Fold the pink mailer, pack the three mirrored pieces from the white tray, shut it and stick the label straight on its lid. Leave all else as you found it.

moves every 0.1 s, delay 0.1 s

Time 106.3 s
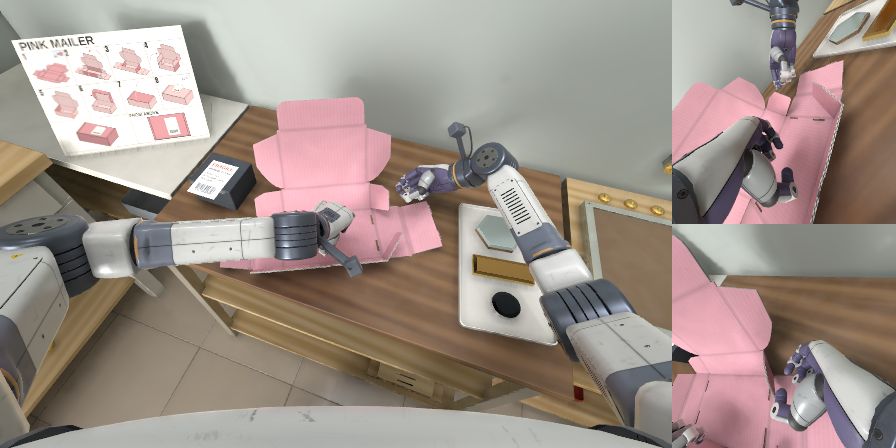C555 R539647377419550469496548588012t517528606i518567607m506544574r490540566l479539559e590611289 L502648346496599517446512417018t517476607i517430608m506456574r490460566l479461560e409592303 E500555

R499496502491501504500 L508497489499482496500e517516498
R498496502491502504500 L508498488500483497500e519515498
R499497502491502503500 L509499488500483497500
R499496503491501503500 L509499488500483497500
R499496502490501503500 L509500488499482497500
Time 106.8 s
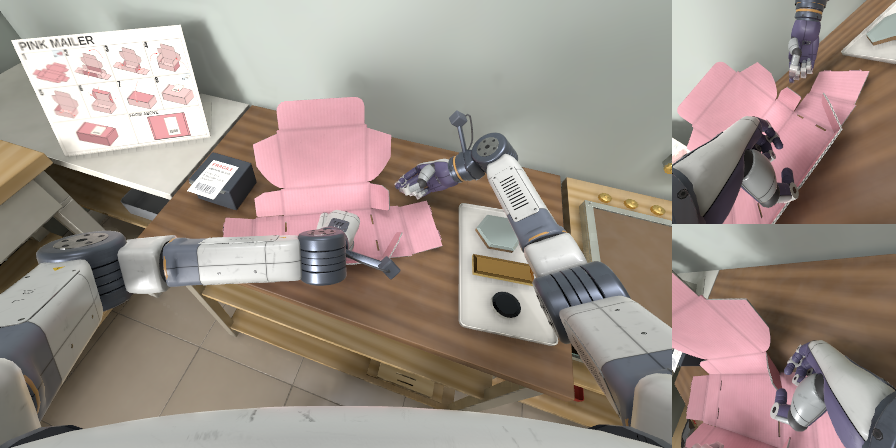C555 R538645378415538463495564577012t517528606i518567607m506544574r490540566l479539559e587607295 L507647339498599515480514403018t517476607i517430608m506456574r490460566l479461560e420603301 E500555

R498496502490502503500 L508501488499482496500
R499498502493502503500 L507502490500486497500
R499499501496501501500 L504501495500493499500
R500500500499500500500 L501500499500498500500
hold
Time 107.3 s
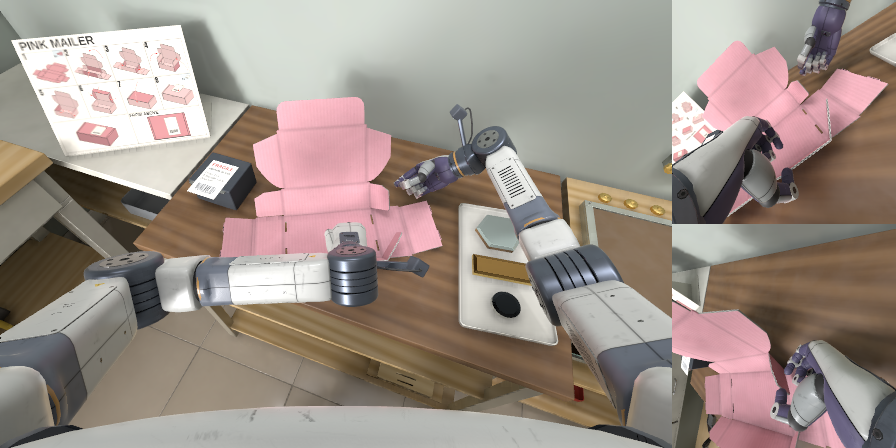C555 R537643379413529461494573568012t517528606i518567607m506544574r490540566l479539559e585604298 L511647334500599514503514401018t517476607i517430608m506456574r490460566l479461560e428608298 E500555

R500500500
hold
hold
R500499499
R501498498
hold
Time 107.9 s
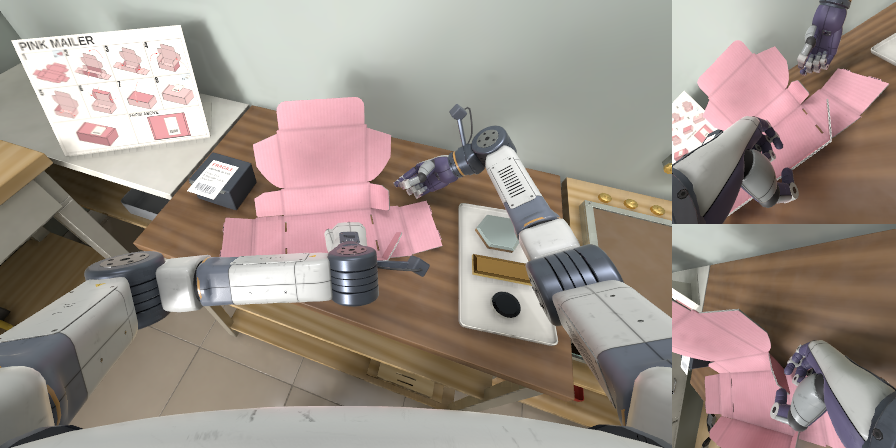C555 R537643379413529461493572569012t517528606i518567607m506544574r490540566l479539559e585604298 L511647334500599514503514401018t517476607i517430608m506456574r490460566l479461560e428608298 E500555

hold
hold
Rt500499501i500501501
Rt500491508i499511505m500501505r500500503l500500501
Rt500471516i499533509m498520531r499505523l501498509
Rt499450508i502551502m498558540r496535546l498514537
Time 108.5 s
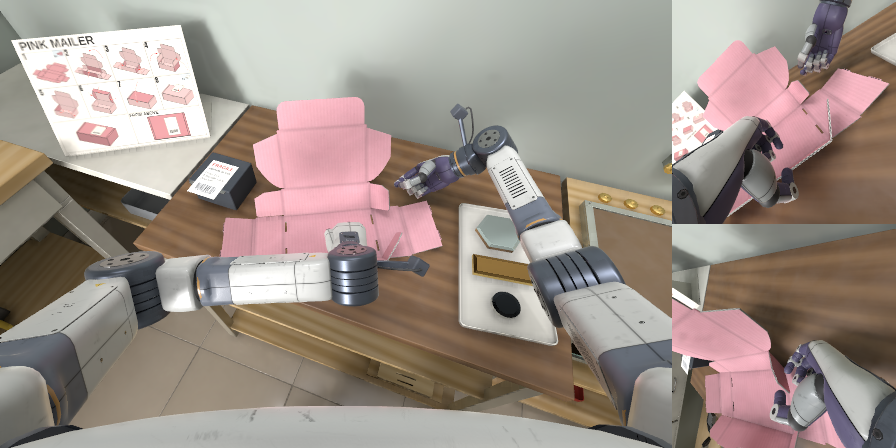C555 R538642379413529461493572569020t517523611i517573611m506544577r490540568l479539560e585605298 L511647334500599514503514401018t517476607i517430608m506456574r490460566l479461560e428608298 E500555

Rt497449494i504549494m498581526r493576539l493554543
Rt497464487i505531491m500564506r497583515l490582518
Rt498483488i503514493r501552496l492573488
Rt500494495i501504498m500513495r503523491
Rt501497497m500506497r502509495l500511488
